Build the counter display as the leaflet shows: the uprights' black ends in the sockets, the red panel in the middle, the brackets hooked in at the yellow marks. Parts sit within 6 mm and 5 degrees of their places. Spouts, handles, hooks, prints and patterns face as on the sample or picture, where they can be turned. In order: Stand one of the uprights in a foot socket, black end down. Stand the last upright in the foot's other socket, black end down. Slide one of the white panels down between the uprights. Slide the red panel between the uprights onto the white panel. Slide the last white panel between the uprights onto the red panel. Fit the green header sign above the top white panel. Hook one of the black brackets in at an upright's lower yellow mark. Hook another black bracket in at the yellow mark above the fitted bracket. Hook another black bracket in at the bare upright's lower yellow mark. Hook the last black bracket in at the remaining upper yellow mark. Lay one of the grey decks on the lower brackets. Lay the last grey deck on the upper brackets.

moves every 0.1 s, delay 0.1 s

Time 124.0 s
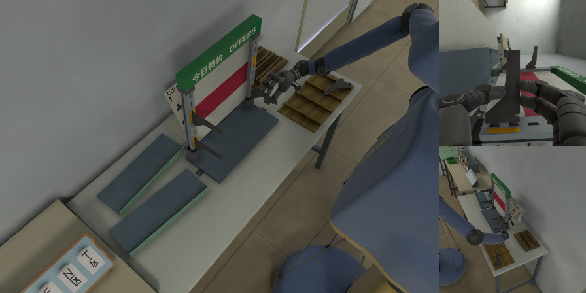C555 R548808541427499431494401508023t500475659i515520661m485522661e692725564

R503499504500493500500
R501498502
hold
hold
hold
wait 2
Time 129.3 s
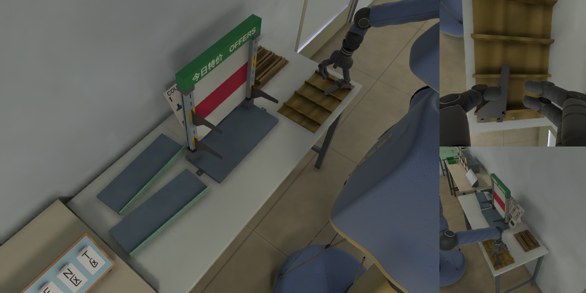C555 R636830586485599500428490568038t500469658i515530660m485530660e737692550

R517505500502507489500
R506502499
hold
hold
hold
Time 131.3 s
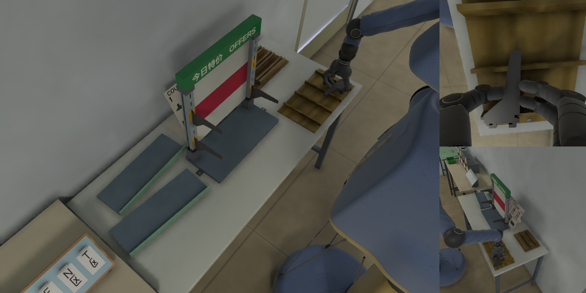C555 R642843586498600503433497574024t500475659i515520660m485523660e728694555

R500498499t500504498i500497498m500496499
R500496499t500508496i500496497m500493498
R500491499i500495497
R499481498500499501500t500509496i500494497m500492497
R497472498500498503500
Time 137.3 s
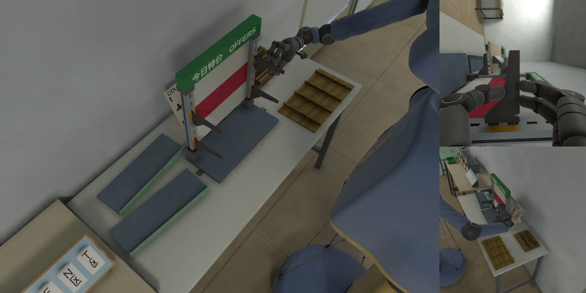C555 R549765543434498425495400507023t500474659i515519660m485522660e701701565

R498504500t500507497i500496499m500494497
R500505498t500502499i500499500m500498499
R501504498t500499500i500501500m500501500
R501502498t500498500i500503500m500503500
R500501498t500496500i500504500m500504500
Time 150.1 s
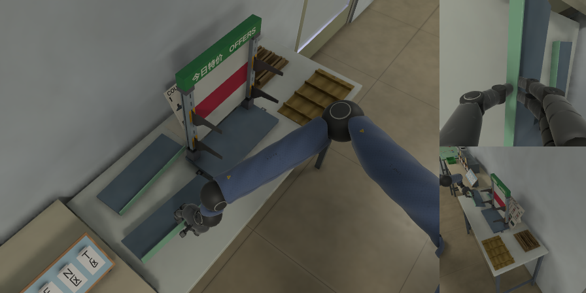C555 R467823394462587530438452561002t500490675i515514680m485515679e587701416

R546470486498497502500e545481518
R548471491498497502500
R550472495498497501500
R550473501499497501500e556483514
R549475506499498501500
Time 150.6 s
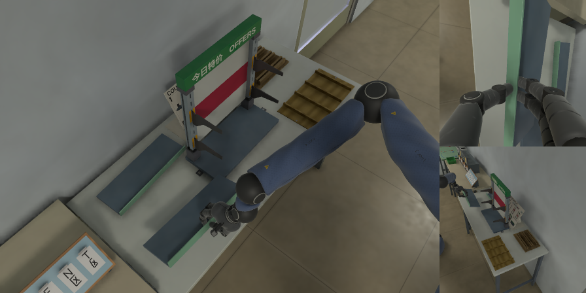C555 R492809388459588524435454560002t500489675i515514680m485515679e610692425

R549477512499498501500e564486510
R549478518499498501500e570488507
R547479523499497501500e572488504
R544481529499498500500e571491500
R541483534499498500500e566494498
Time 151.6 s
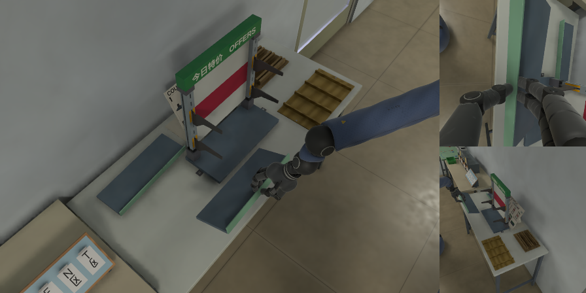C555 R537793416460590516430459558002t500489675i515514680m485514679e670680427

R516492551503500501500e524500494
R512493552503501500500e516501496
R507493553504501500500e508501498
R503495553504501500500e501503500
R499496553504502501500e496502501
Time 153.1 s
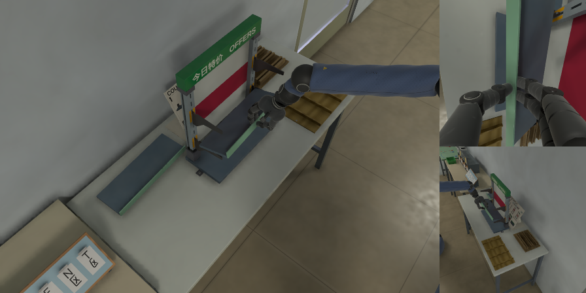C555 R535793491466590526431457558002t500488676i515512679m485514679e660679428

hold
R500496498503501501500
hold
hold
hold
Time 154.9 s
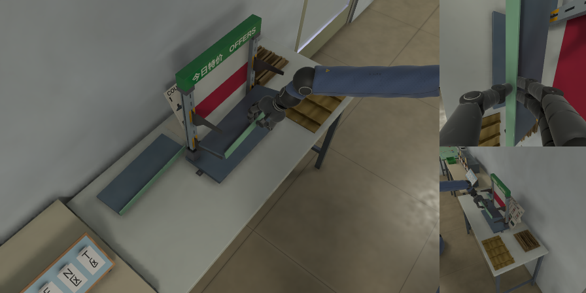C555 R535789489466588533432453556002t500488676i515512679m485514679e662678428

hold
hold
hold
hold
R498496503500500502500
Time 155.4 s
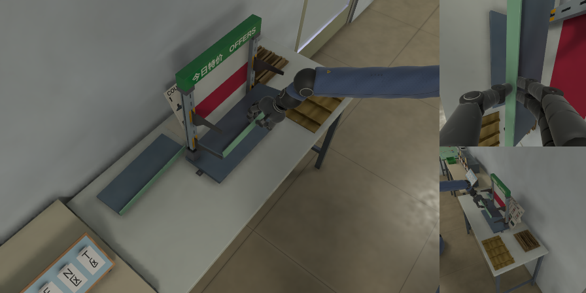C555 R535789489465587535434451556002t500488676i515512679m485513679e663678427

R496498508499500503500
R495501509499500503500
R497504505
R498504502500500501500e492505502
R499504499
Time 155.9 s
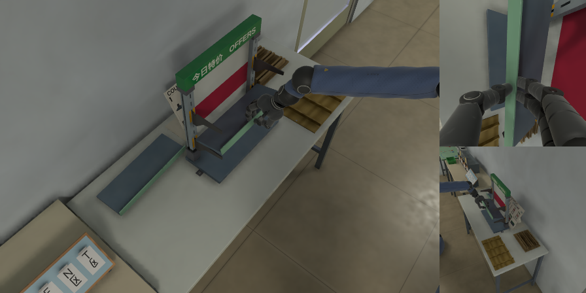C555 R533791493464588532434452558002t500488676i515512679m485513679e661680428

R500503497
R502503497
R503503497502500502500
R503505496502500503500
R503506495503500504500
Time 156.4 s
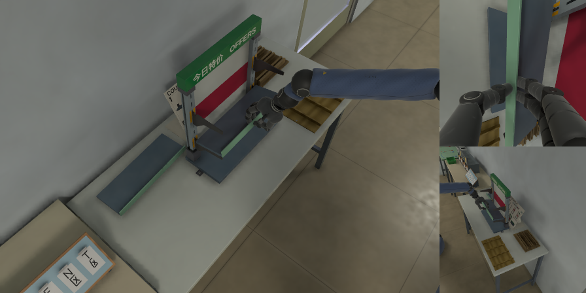C555 R533795492463587532434451558002t500488676i515512679m485513679e661681428

R503505495503500504500
R502504496503500504500
R502503497503500504500
R502503497503500503500
R501503497503500503500
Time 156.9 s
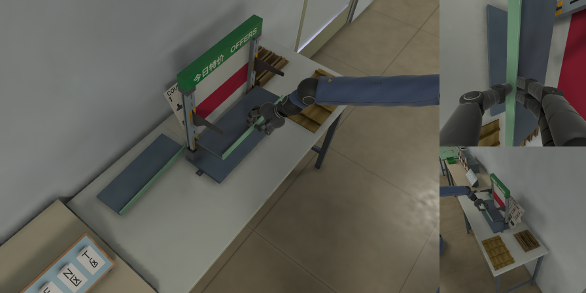C555 R534799492459584535437446556001t500488676i515512679m485513678e666686428

R500500497
hold
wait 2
R501497499
R502497499502500502500
R502499498503500502500
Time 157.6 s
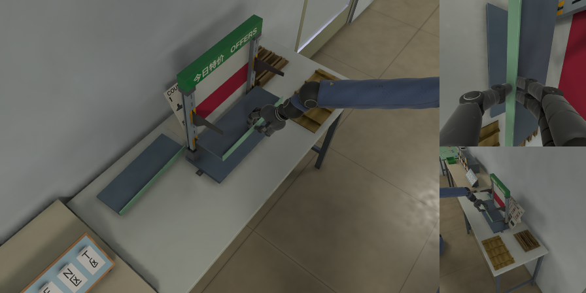C555 R535801491457583536438444555001t500488676i515511679m485512678e668688427

R501502498501500501500t500513495i500484492m500483491e499502501
R499502497t500504499i500494498m500494498e496502501
R498499497501500501500t500499500i500501500m500501500
Rt500498500i500502500m500503500
R501498498t500497499i500503499m500503499
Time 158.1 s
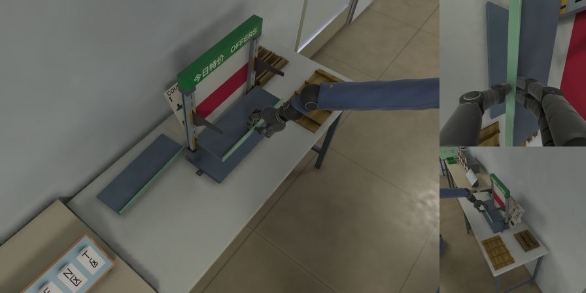C555 R535803491456582537438443554003t500487677i515512679m485513679e668688427

R500499498t500497499i500504499m500504499
Rt500494500i500508499m500506500
hold
Ri500503500m500502501
R500499498
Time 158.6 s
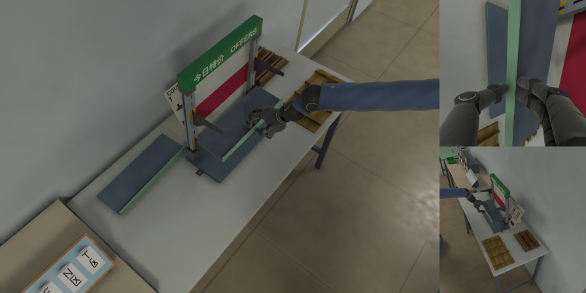C555 R535802491456581538439442554017t500480676i515520678m485520678e669688427

Rm500499500
R500499498
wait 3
R500493498
R500487497t500501500i500499500m500499500
R501475493t500504499i500497499m500497499
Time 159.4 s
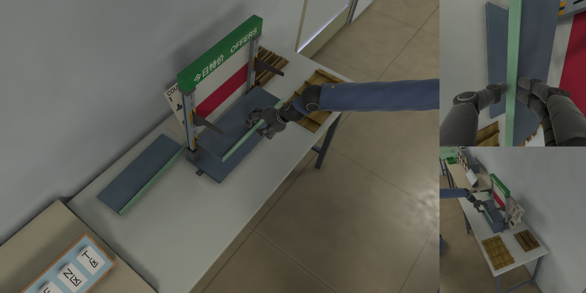C555 R535801491456581538439442554018t500479677i515520678m485520678e669688427

R500466486t500501500i500499500m500499500e507483498
R497466471500499500500i500499500
R492475455499498499500
R488484447498498499500
R485488447498497499500e494494501
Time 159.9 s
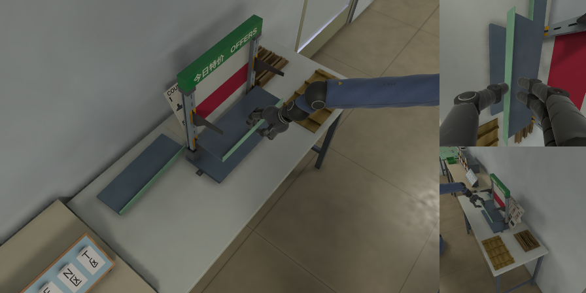C555 R533788477455582537438442553015t500480676i515518678m485518678e673681426

R481494447499497499500e488495502
R476499449499497499500e481497503
R471507452499496498500e471504505
R467512457499496498500e465505505
R462517462499496499500e460510505
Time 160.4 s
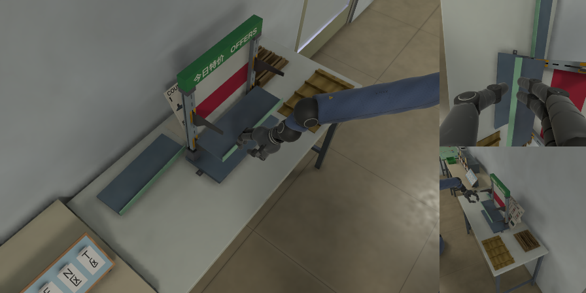C555 R521788452455583533434444550015t500480676i515518678m485518678e665679427

R460521468499496499500e455514505
R457524475500497498500e452517502
R455526481500497499500e450519502
R454527487500498499500
R454526492500499499500
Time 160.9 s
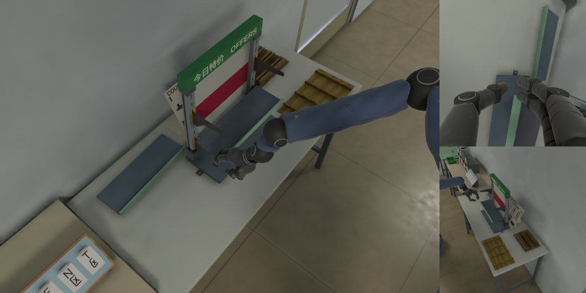C555 R500801439455585529430447547015t500480676i515518678m485518678e640685429

R453527496500499499500e450523494
R451525500e450520492
R451523503500500499500e448520489
R451523505e449520487
R451522508e448522484
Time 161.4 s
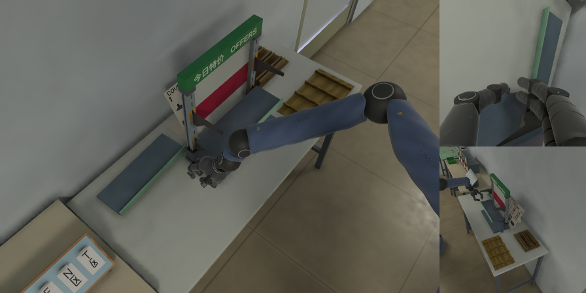C555 R474815438457586528428449546015t500480676i515518678m485518678e613695425

R451520511501501500500e450522482
R450518513501502500500e447524478
R450517514500502500500e446523475
R450515516500503500500e445522471
R450514517e442524466
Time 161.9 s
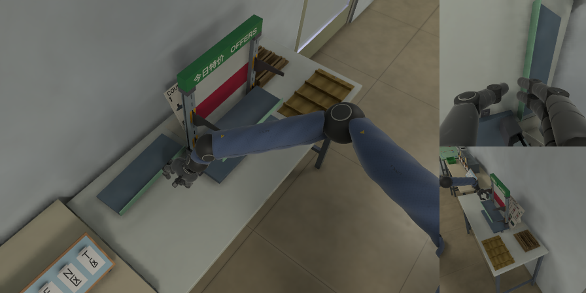C555 R448826445459587528428450548015t500480676i515518678m485518678e586705415

R453510517501503500500e443523462
R457509517501503500500e441523457
R469506512501503500500
R486500506
R499498502
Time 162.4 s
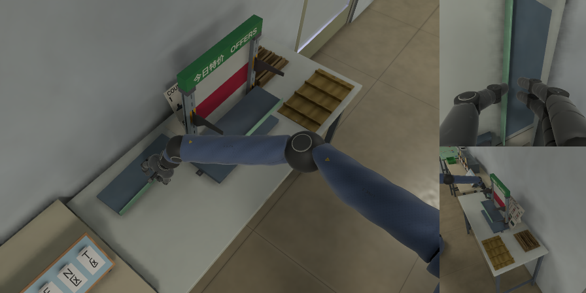C555 R427832453461587529430451552015t500480676i515518678m485518678e559715397

hold
hold
hold
R500508499500500500500
R500517500
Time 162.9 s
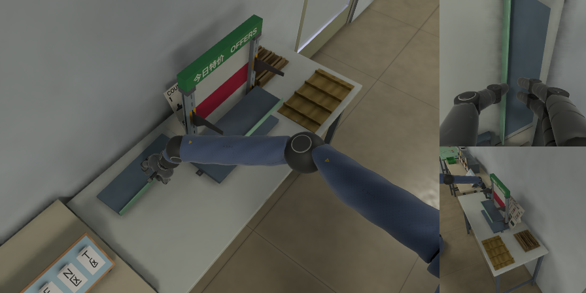C555 R427832453461587530430450552015t500480676i515518678m485518678e558715397

R501522499
R501519499
R501515498
R500509499t500504500i500496500m500495500
R500505498t500505500i500495500
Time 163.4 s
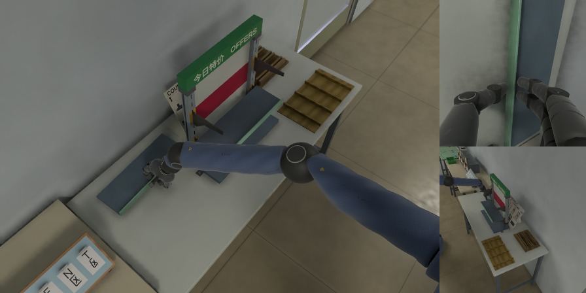C555 R427842454461587530430451552015t500480676i515518678m485518678e556722393

Ri500495500m500494500
R501499499t500505500i500495500m500494500
Rt500505500i500500499m500499499
Rt500505500i500500499m500500499
Rt500503498i500495498m500494498
Rt500511494i500486495m500486495
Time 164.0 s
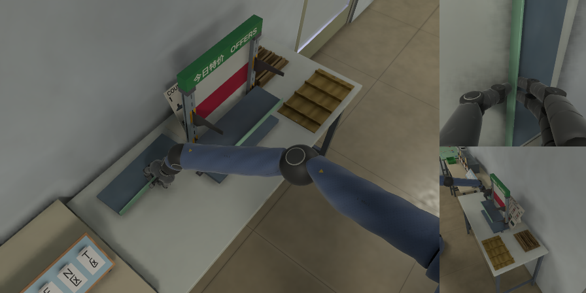C555 R427843453461587530430451552005t500488677i515515678m485515679e556724392

Rt500519490i500480492m500479492
R500493498500500501500t500522489i500480492m500479491
R499484496t500521489m500481491
R498476495502500502500
R497472493502499503500i500482492e505485510
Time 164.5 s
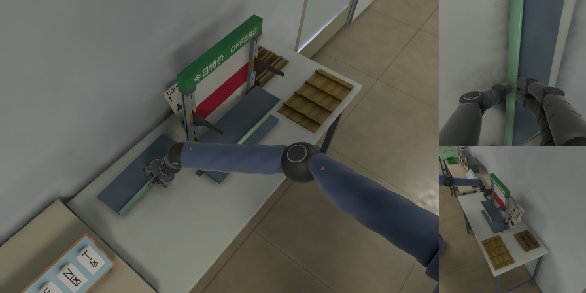C555 R427840453460587530430450552001t500488676i515512678m485512678e557723393

R498471494502500503500i500481491
R497470495502500503500
R498478495
hold
R500495498
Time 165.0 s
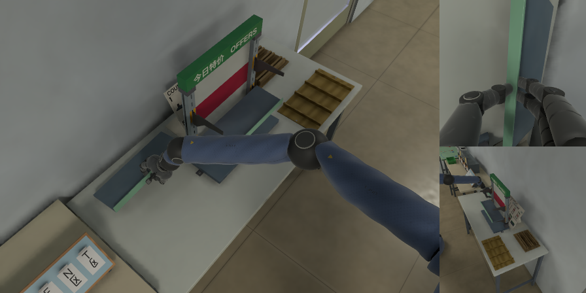C555 R426829451458585532432447551002t500489675i515514679m485513679e561714399

R500497498501500502500t500520490i500479489m500479490
R500496498502500502500
hold
hold
R493476490501500502500
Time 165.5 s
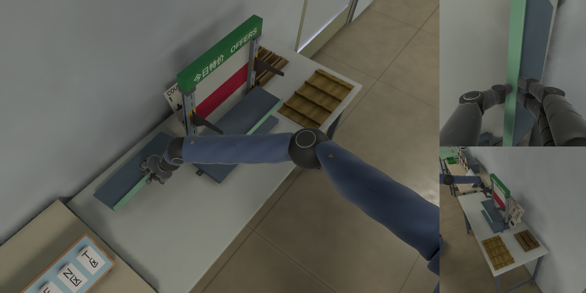C555 R426829451457585532432447550002t500489675i515514679m485513679e562714399

R486456481502499503500
R487444474e499468506
R496446471501499503500
R504447470501498503500
R511449470e515472513
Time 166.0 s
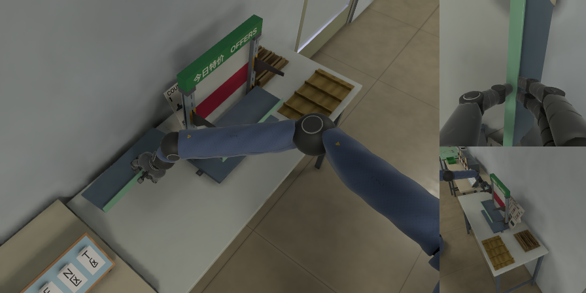C555 R422808440455583532433444549002t500489675i515514679m485513679e564702403

R516451469500498501500
R520452469500498502500
R524454470
R527455470500498501500
R530456471500498501500e524472513
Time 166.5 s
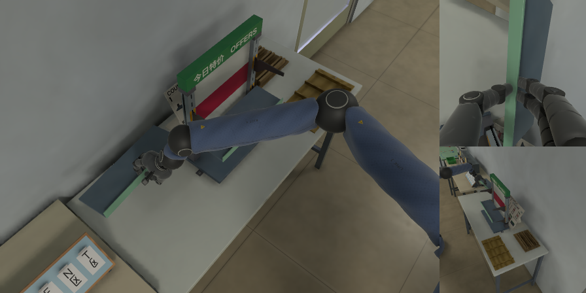C555 R430787427453583531432444547002t500489675i515514679m485513679e576687411

R533459472e525469511
R535460473500499501500e528473511
R538461475500498501500t500519491i500478489m500478489e532478512
R540461478500498501500e532478511
R542463479e534480510
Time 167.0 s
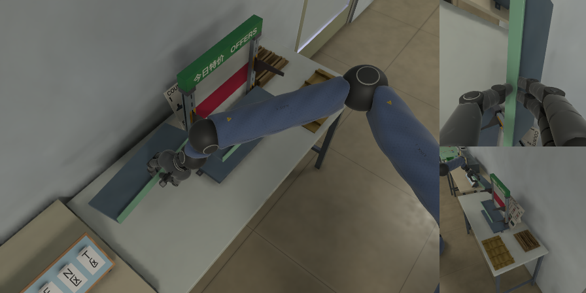C555 R449764412451582529431443545002t500489675i515513679m485513679e591672417

R544465481499499501500e535481509
R545465484e539482509
R547467488500499500500e541482508
R549469491500499500500e543484507
R549470495e546485506
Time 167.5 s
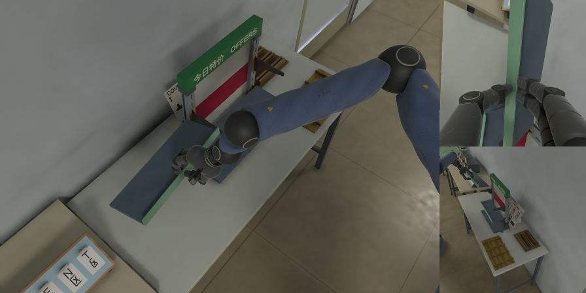C555 R473748404451583528430444545002t500489675i515514679m485513679e610660422

R551471499e552488506
R552474506e554490504
R552477512500500500500e557493503
R550480519e558499502
R548484525500501500500e558501500
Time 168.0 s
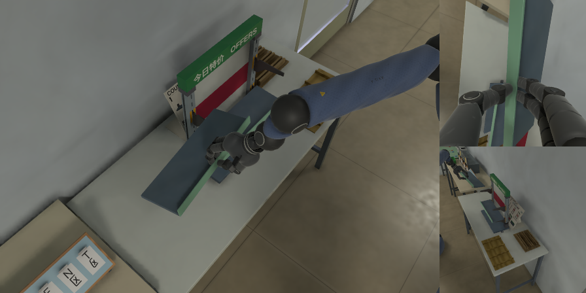C555 R499736407452583527430445545002t500489675i515514679m485513679e636652424

R544488533e557506499
R541491537501502500500e553509498
R536495542e548511497
R532497545501502501500e543512496
R527500548501503501500
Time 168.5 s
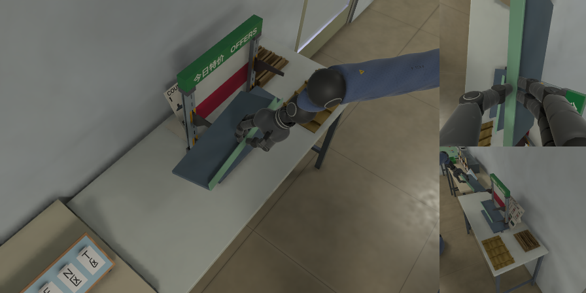C555 R521733427454584528430446547002t500489675i515514679m485513679e663654423

R524501549502503501500
R520504550502503501500
R517504551502503501500t500518492m500477489e517511498
R514506552502503501500
R511506552502503501500
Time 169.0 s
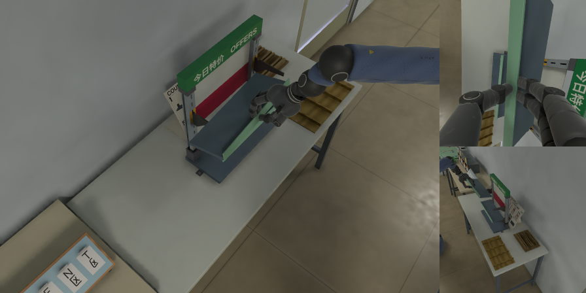C555 R532736454456585530432447550002t500489675i515514679m485513679e677660422

R510508552502503501500
R508508552502503501500e500511502
R506508551503503501500e495509503
R503508547503503501500e491510504
R498508533e490510504
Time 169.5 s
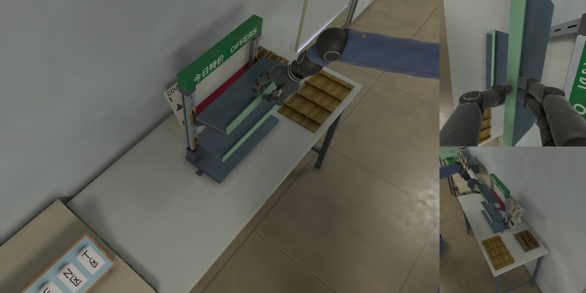C555 R537742482458585533434447553002t500488675i515513679m485513679e677664423

R493506518502501502500
R493500506
R497497500
hold
hold
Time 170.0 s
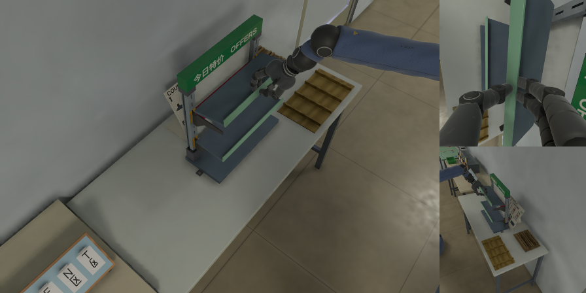C555 R535746490459585534434447553002t500488675i515513679m485513679e673666424

hold
hold
R499496497
R498496497
hold
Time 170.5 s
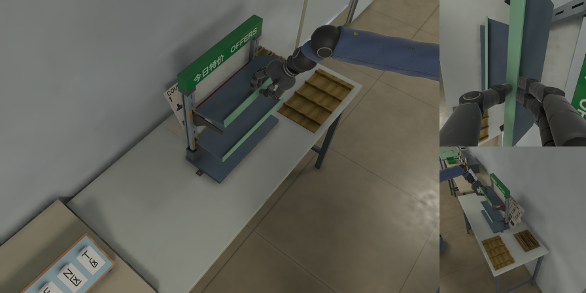C555 R535746490459584534435446553002t500488675i515513679m485513679e673667424

hold
hold
R498501500
R496506502501500500500
R496509502
R497507501501501500500
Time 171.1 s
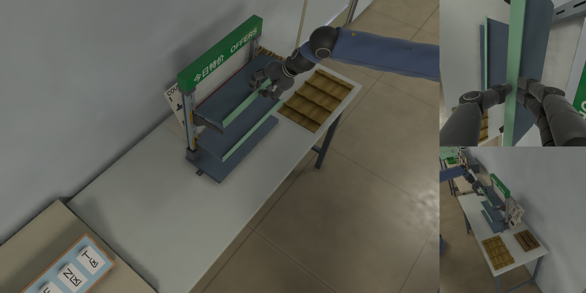C555 R534748491459585534434447553002t500488675i515513679m485513679e671667425

R499506499501501500500
R499505498501500500500
R501505497
R502506496502500502500
R503507496502500503500t500517493i500477489m500477488e504507501
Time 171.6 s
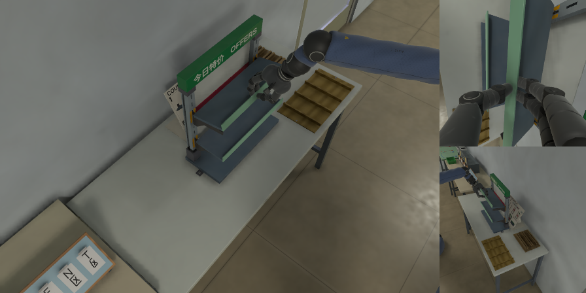C555 R533753492461586533433448554002t500488675i515513679m485513679e669670426

R503507496502500503500
R501506497503500503500
R501507497503500503500
R500505497503500504500
R500506497t500514494i500485492m500484492
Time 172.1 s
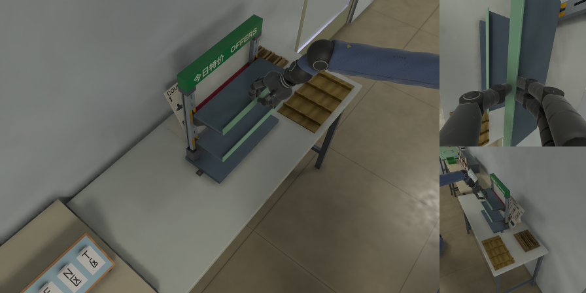C555 R534758491458583536435445553001t500487676i515511678m485511679e673673425

R500504498t500505498i500495498m500495498
R500502498t500499500i500501500m500501500
R499501498501500501500t500498500i500502500m500502500
Rt500496500i500503500m500503500
Rt500495500i500504499m500504499
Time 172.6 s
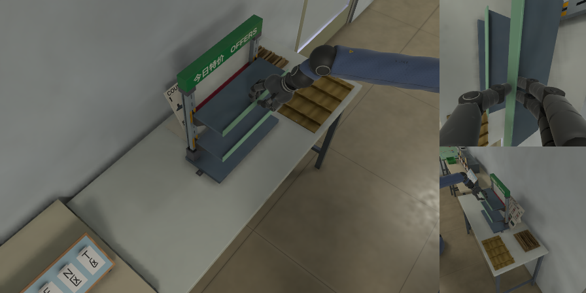C555 R535761491456582537437442552004t500487676i515514679m485513679e675675425

Rt500491500i500507499m500508499
Rt500494500i500505499m500505499
R500498498t500497501i500503500
R501497498
hold
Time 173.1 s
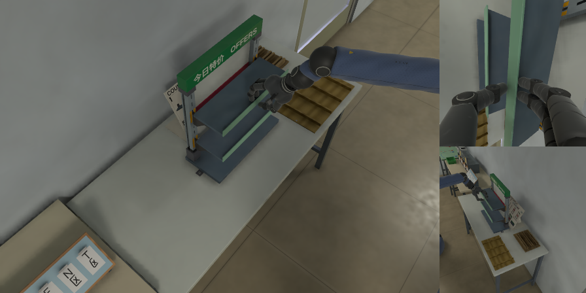C555 R534761491456581538437442552019t500478676i515520678m485520678e675676425

hold
Ri500499500
hold
R500498498
R500496498
R500492498
R502483496t500492500i500509500m500508500
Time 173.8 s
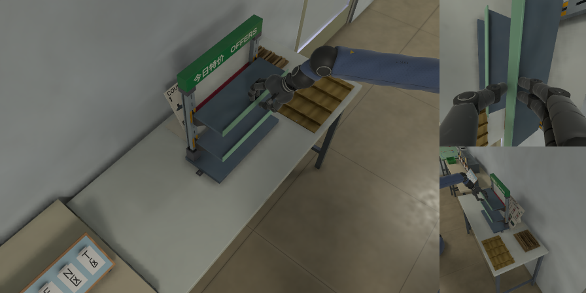C555 R535761491456581538437442552018t500479677i515519678m485520678e676676425

R505471494t500485500i500516500m500516500
R514468487e517486494
R527474476e529489491
R536480469e539495488
R539484466e542498486
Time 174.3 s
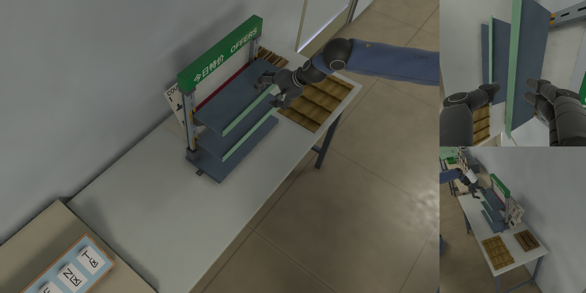C555 R543749484456581538437441551048t500464677i515535678m485535678e683670422

R530488473e533499488
R515494486
hold
hold
R498499498
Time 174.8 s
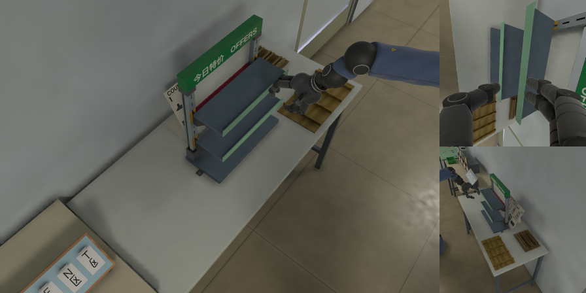C555 R553745476455581538437441551049t500464677i515535678m485536678e696669418

hold
hold
R501497497
hold
hold
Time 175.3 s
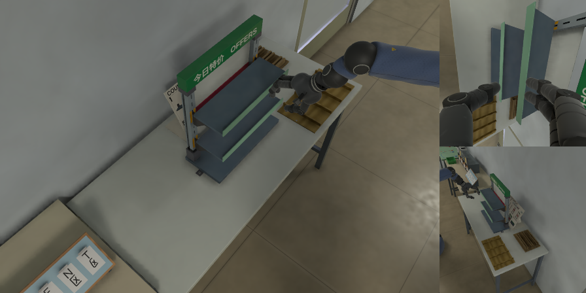C555 R553745476455581538437442552049t500464677i515535678m485536678e696669418

hold
hold
hold
hold
hold
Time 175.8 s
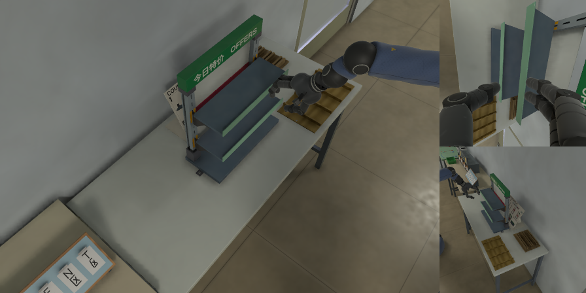C555 R553745476456581538437442552049t500464677i515535678m485536678e696669418

hold
hold
hold
hold
hold
